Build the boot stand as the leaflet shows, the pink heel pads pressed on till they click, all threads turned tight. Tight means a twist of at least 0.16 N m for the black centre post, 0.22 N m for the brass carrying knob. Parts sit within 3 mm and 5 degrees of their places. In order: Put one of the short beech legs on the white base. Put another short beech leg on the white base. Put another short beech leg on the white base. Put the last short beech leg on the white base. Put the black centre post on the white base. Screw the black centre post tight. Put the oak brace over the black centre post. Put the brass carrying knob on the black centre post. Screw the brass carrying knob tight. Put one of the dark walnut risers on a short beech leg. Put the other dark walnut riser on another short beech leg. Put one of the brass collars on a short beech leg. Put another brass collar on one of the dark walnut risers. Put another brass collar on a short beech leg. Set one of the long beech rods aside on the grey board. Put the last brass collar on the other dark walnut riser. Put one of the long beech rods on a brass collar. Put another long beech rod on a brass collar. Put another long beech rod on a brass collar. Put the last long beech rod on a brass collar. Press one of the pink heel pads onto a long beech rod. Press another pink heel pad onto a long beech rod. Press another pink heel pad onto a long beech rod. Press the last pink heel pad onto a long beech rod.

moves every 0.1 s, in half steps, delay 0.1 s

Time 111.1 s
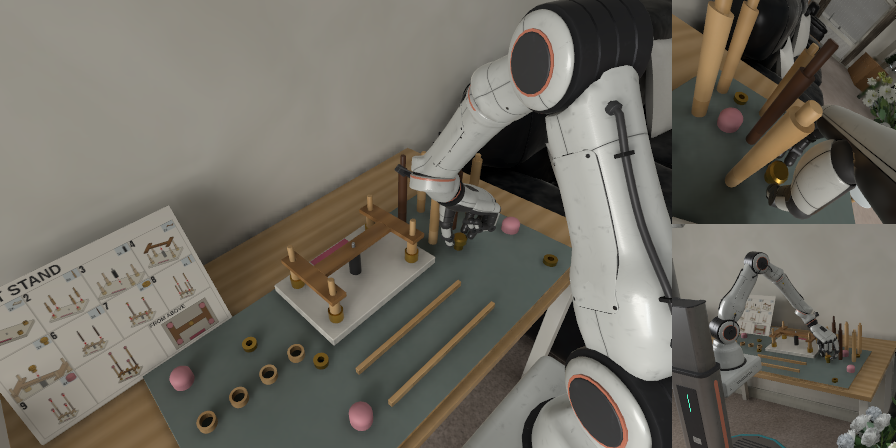C540 R563682445500600500583500555037t521536677i534596678m509594678r486557594l470556585e557539356

R501498498500496500500t500504500i500495500m500499499
R501498498500496500500t500499500i500495500
R501498498500496500500t500501500i499500500m500497499
R499496497500496500500t500507498i499498499m500494499r500500498l501500499
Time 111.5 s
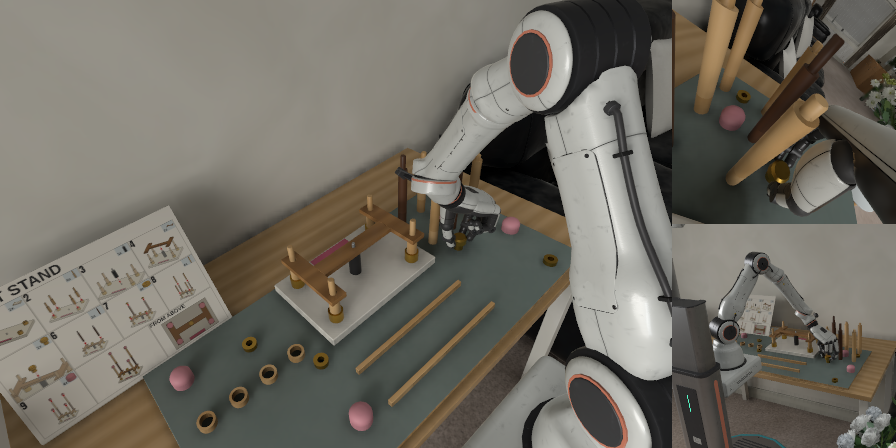C540 R563682445499600500582500557033t521538677i534592678m509592678r486557594l470556585e557539356

R499482497t501513497i499496498m499493498r500500496l501500496
R501460498r500500496
R501434498t501512497i499495499r500500496l501501496
R501414498t501513497m500493498r500500496l501501496
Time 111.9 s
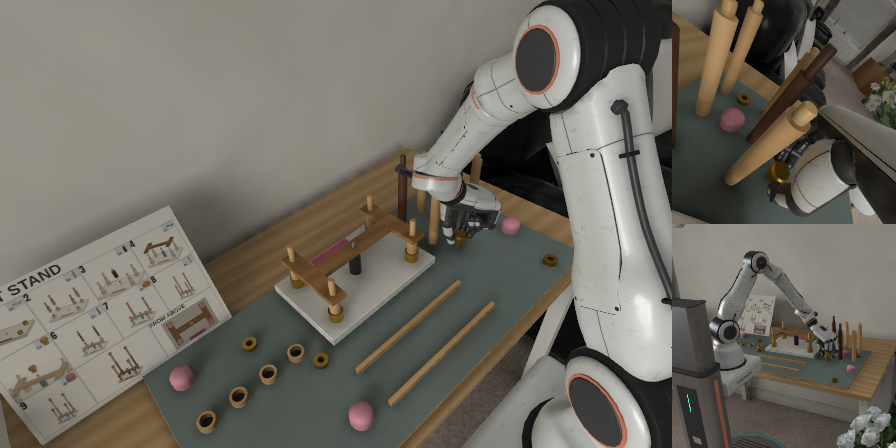C540 R563676445500600500581500559030t522539676i534591678m508590678r486557590l470556581e559535351

R499398497500498500500t501514497i499494499r500500496
R499392497500496500500i499493498m500492497r500501496l500501497
R493400492500486500500t501514497r499501496l500501497
R487414486500476500500r499501496l500501497
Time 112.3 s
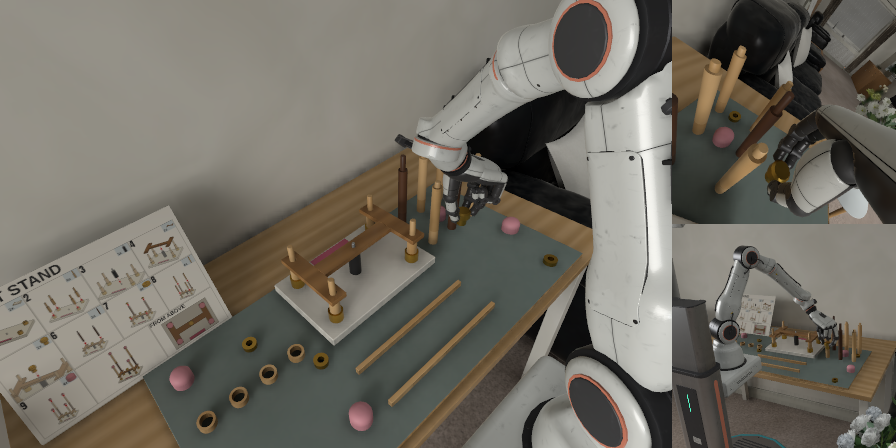C540 R562657445500600501580500560030t522540676i533591678m509590678r486557586l470557577e561529341

R483436482498470499500r499501496l500501497
R481452481497466501500
R479468480499462502500t500515496r500502498l500501498
R479476480501462503500
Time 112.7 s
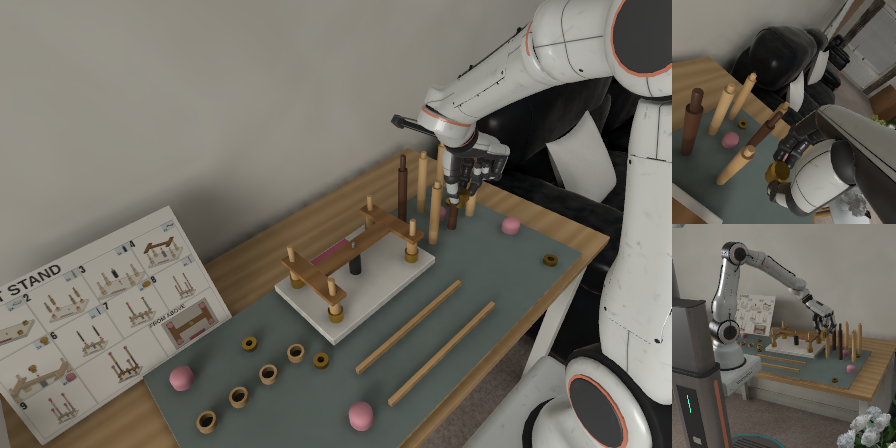C540 R558641441500600500562500578030t522540677i533591678m509590678r486558581l469559573e566523325

R479482480500462500500
R478484482500464500500r499502499
R478490482499464502500
R479492480501462503500
